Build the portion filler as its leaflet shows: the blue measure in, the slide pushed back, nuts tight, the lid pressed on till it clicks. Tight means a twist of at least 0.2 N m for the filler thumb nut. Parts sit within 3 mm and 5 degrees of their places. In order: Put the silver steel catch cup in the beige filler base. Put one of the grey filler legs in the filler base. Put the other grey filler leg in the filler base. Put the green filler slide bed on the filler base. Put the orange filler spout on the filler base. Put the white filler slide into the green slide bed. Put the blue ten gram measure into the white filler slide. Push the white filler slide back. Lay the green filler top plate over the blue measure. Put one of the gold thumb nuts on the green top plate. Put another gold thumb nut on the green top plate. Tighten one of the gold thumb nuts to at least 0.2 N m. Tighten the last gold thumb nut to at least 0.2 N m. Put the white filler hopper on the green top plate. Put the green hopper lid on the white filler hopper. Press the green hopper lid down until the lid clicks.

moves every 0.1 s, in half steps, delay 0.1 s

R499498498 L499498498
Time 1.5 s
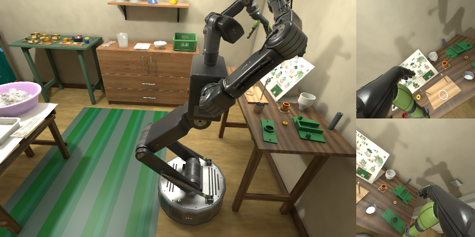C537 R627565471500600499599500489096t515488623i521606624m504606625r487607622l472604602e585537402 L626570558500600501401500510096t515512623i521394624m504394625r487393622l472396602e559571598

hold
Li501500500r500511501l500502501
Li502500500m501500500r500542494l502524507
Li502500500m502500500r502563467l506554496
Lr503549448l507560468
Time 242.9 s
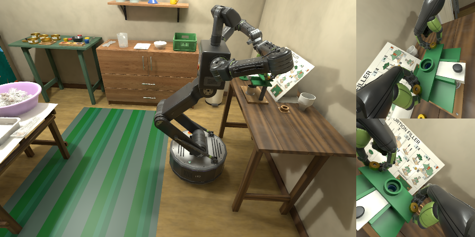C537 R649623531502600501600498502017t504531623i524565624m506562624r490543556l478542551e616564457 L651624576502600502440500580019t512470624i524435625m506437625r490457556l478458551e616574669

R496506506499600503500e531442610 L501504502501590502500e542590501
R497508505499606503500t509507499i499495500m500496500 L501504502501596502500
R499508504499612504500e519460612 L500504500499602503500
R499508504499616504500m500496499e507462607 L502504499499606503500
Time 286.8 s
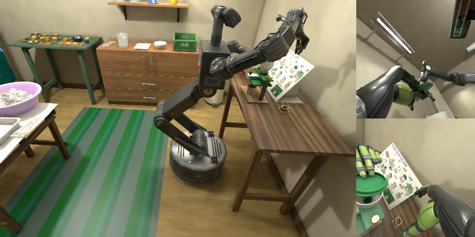C537 R665581522501600500590500544092t515493624i524600626m506600625r490540567l479539559e602556451 L649587560495494400501600494000t515463624i524448626m506449626r490458556l478459551e620617672

Rt500512500i500489500m500488500 L500498500501500485500e508486497
Rt500511500i500490500m500488500 L497498499502500476500
Rt500510500i500490500m500488500 L497496499502500468500
Rt500511500i500490500m500488500 L497494499502500457500
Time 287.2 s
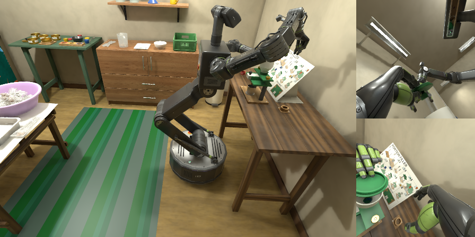C537 R665581522501600500590500544066t515506625i524588626m506587625r490540567l479539559e602556451 L649587560494496400518598495000t515463624i524448626m506449626r490458556l478459551e622614670

Rt500510500i500490500m500488500 L500494500504500448500
R496494501500502500500t500509500i500489500m500493500 L500492500503498440500
R494488502500504500500t500508500i500495500m500495500 L497492499503498434500
R491480503500508500500t500502500i500495500m500497500 L496492499505498427500
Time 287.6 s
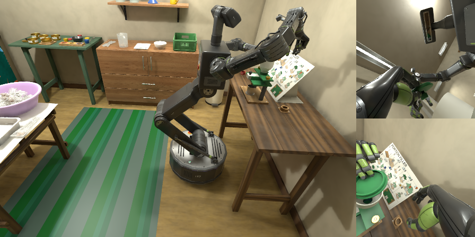C537 R665580522500600500590500543042t515518625i524575626m506575625r490540567l479539559e601555452 L649586560494500400559581496000t515463624i524448626m506449626r490458556l478459551e626610667

R485476507500510500500t500503500 L496492499503496421500e520460483
R484472514500514500500t500503499i500495499m500498499r500500499 L496492499502494419500
R481468519500516500500t500501500i500499500m500499500 L494494500502494419500
R479466524500518500500t500501500 L494494502501494422500
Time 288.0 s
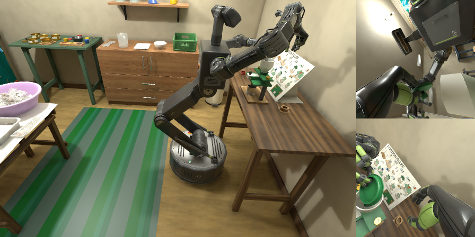C537 R662575525500600500594500534035t515521624i524571625m506572625r490540566l479539559e600550455 L649586560499503400594533500000t515463624i524448626m506449626r490458556l478459551e629603665

R477466531500520500500i500501500 L494494502500494420500
R474470536500522500500 L494496500499494420500
R474476541500522500500e486462545 L494498500499494420500e489472510
R476480542500520500500 L494500500497494421500
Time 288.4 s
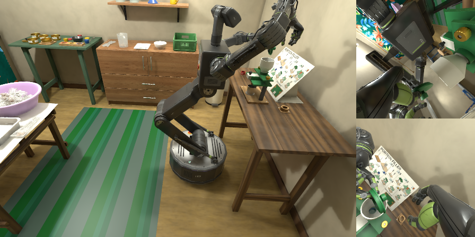C537 R657568533500600500598500518036t515521625i524572625m506572625r490540566l479539559e598543463 L649585561503499400596473504000t515463624i524448626m506449626r490458556l478459551e628597666

R476484542500520500500 L494498500496494419500
R477490544500520500500 L497500499495494422500
R479494543500522500500 L497500499495496422500t501485494m499506497r500499500
R481498542500522500500e510486547 L497500499493496424500e475492521
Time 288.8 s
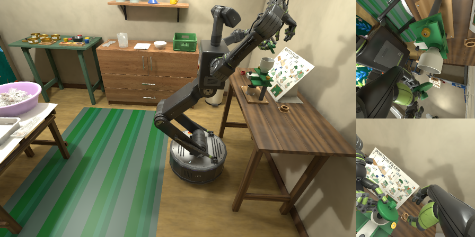C537 R653566542500600500600500502036t515521625i524572625m506572625r490540566l479539559e596537474 L648585561504491400564423509000t515463624i524448626m506449626r490457556l478459551e624595669

R482502540500520500500 L497500499493496430500
R484506535500518500500 L499502498494498439500
R489506529500518500500 L499500498494500445500
R492508522500514500500 L499500498495500455500
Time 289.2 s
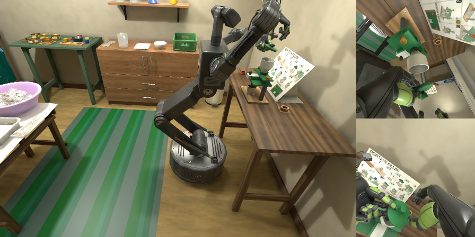C537 R650568551500600500599500488036t515521625i524572625m506572625r490540566l479539559e598534483 L648586561498484401521403516000t515463624i524449626m505449626r490457556l478459551e619595673

R492508515500512500500 L499500498496498463500
R494506508500508500500 L499498498497498473500
R497504503500506500500 L499498496499500484500
L499498496499500492500
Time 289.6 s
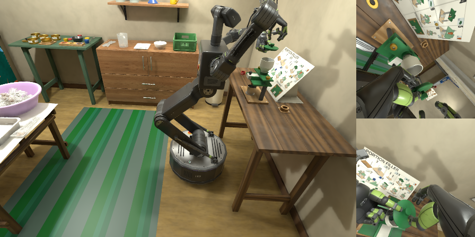C537 R649569554500600499598500481036t515521625i524572625m506572625r490540566l479539559e598533487 L649586561495482402500402518000t515463624i524449626m505449626r490457556l478459551e618596675

hold
hold
R497498499
hold
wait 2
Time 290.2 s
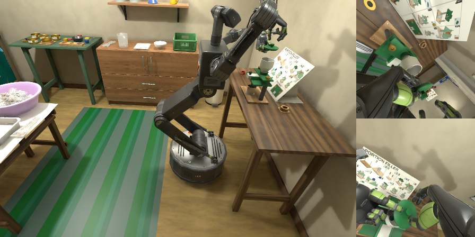C537 R649569554500600499598500481036t515521625i524572625m506572625r490540566l479539559e598533487 L649586561495481402499402519000t515463624i524449626m505449626r490457556l478459551e617596675

hold
hold
hold
L499498496
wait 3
R496508495502500499500
R494520494503500497500
R496528493
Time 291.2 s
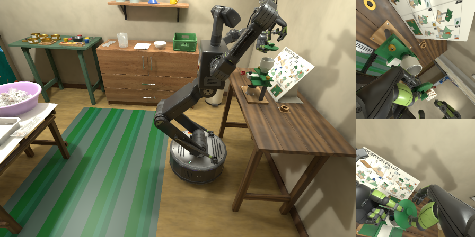C537 R649571554501600500598499481036t515521625i524572625m506572625r490540566l479539559e598533486 L649586561495481402499402519000t515463624i524449626m505449626r490457556l478459551e618596675

R496532495502500499500t500502500
R497530497502498499500t501506499i500497500m500498500
R497526497t500505500i500495500m500495500
R497516497t500505500i500495500m500495500
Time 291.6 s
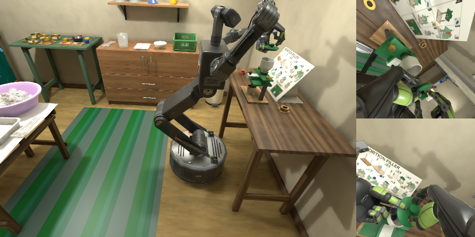C537 R649578553502600501598498481031t515525624i524570625m506571625r490540566l479539559e599535484 L649586561495481402499402519000t515463624i524449626m505449626r490457556l478459551e618596675

R499506496i500495500m500495500 Li498507497
Rt500504500i500495500m500495500
Rt500505500i500494500m500495500
R497500499t500505500i500494500m500495500
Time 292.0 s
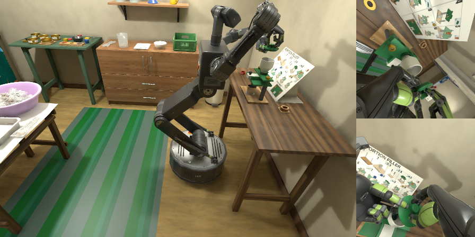C537 R649579553502600502598498481021t515528625i524565626m506564625r490540566l479539559e599535483 L649586561495482402499402518000t515463624i524449625m506449626r490457556l478459551e618596675

Rt500500499i500499500m500495500
Rt500504499i499497499m500499499
Rt501509497i499495498m500498498r500501498l500500499
Rt501514497i499494498m500496498r500500497l500500497
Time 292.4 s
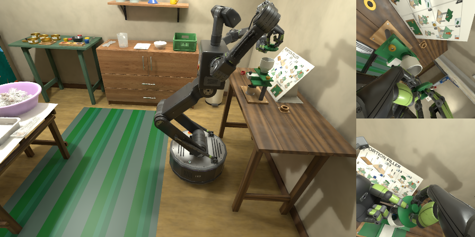C537 R649579553502600502598498481019t515529624i524563626m506562625r490540566l479539559e599535483 L649586561495482402499402519000t515463624i524449625m505449626r490457556l478459551e618596675

Rr500500497
Rt501512497i499493498m500495498r500500497l501500497
Rt501511497r500500497
Rr500500497l501501498 Lt501489496i499505498m500505498
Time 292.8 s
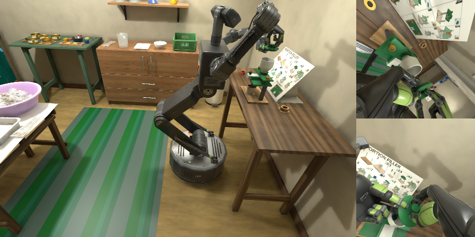C537 R649579553502600502598498481017t515531624i524563626m506562625r490540561l479540555e599535483 L649586561495482402499402519000t515463624i524449625m505449626r490457556l478459551e618596675

Rr500500497l500500498 Lt500496499i500502499m500502499
Lt500501500i500499500m500499500
Rr500501498l500500498 Lt500503500i500497500m500497500
Lt500505500i500495500m500495500
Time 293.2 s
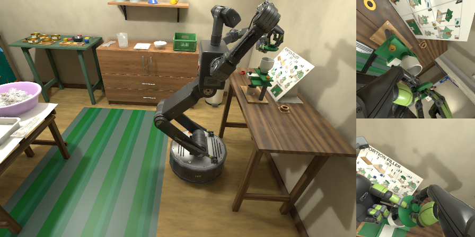C537 R649579553502600501598498481017t515531624i524563626m506562625r491540558l479540553e599535483 L649586561495481402499402519003t515464624i524447626m506447626r490457556l478459551e618596675

Lt500514500i499485499m500482499r500502503l500501501
Rr499501499l500501499 Lt500509500i500482499m500481498r500503504l500502505
Li500489500m500490499r500502507l501502505
Li500498500m500499500l500500502
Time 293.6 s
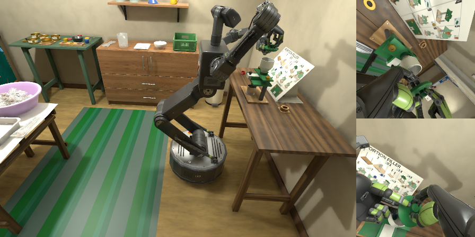C537 R649580553502600501598499481017t515531624i524563626m506562625r490541557l479541552e599535484 L649585561495481402499402519031t514475624i524430625m506429624r490460561l478461555e618596675

Rr500501499l500501499 Li500502501m501503501r500500504l501501503
hold
Lr500500502
Ll500500501
hold
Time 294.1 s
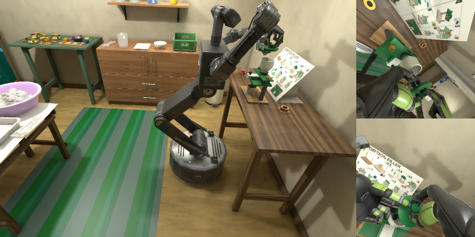C537 R649579553502600501598498481017t515531624i524563626m506562625r490542556l478542551e599535484 L649586561495481402499402519028t515475624i524432626m507432625r490460566l479461559e618596675

Ll500499501
L498498501
L497500516
L499500534
L499500553
L497500566
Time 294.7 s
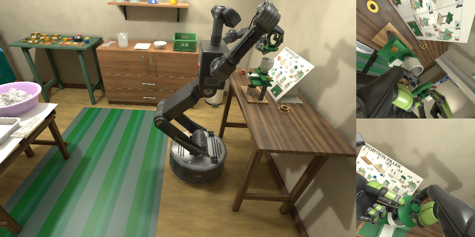C537 R649579553502600501598498481017t515531624i524563626m506562625r490542556l478542551e599535484 L649586566495481402499402519028t515475624i524432626m507432625r490460566l479461559e613598678

L491500581e436504534
R497500497 L486498591
R497514497e497498503 L483494599
R499528498498500501500 L483494599
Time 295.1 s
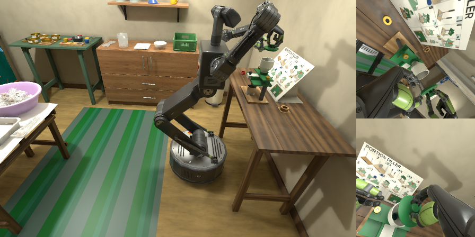C537 R649580553502600501598498481017t515531624i524563626m506562625r490542556l478542551e599535483 L648586585495481402499402519028t515475624i524432626m507432625r490460566l479461559e597600686

R501538497496500501500 L486496578
R503544497496500501500 L491496549
R503540497496500501500 L497498522
R501534497
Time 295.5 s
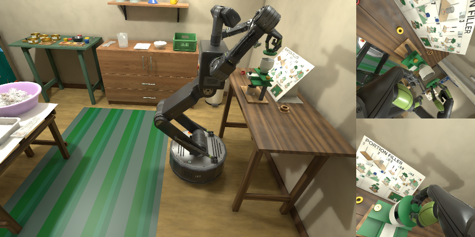C537 R649589553501600499598499482017t515531624i524563626m506562625r490542556l478542551e602536484 L645585601495481402500402519028t515475624i524432626m507432625r490460566l479461559e588601689

R499518498t502511497r500501500
hold
R499498498
hold
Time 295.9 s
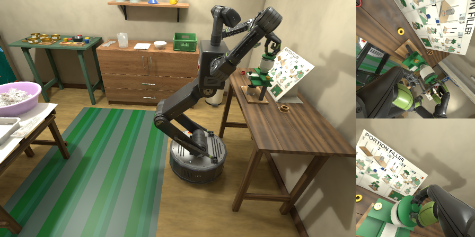C537 R649592553501600498598499481017t515531624i524563626m506562625r490543556l478542551e602536485 L645586601495481402500402519028t515475624i524432626m507432625r490460566l479461559e588601689

hold
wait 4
R501506496
R501512496501500502500
R499516498
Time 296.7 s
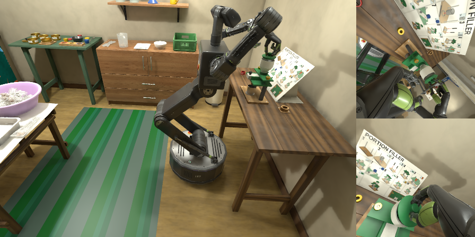C537 R649593553501600498598499482017t516531624i524563626m506562625r490543556l478542551e603537485 L645586601495481402500402519028t515475624i524432626m507432625r490460566l479461559e588601689

R499516498
R499516498
R497516499e499498503
R497516499
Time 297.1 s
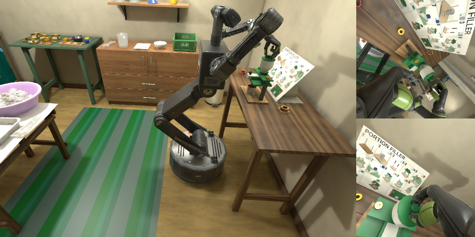C537 R650597553500600498598500482017t516531624i524563626m506562625r490543556l478542551e604537485 L645586601495481402500402519028t515475624i524432626m507432625r490460566l479461559e588601689

R499520496
R499524496
R501526496
hold
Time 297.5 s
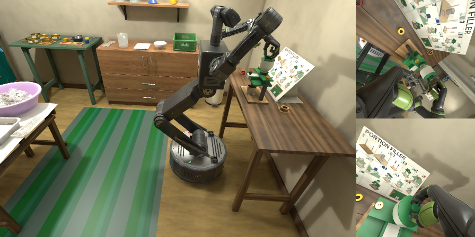C537 R649597553501600499598499481016t515531624i524563625m506562625r490543556l478542551e604537485 L645585601495481402499402519028t515475624i524432626m507432625r490460566l479461559e588601689

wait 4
R501518496
R499510496
R499500496
R499492496
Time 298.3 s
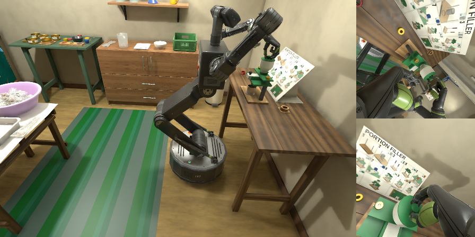C537 R649597553500600499598499481017t515530624i524563625m506562625r490543556l478542551e604537485 L645586601495481402500402519028t515475624i524432626m507432625r490460566l479461559e588601689

hold
hold
R499496498
hold
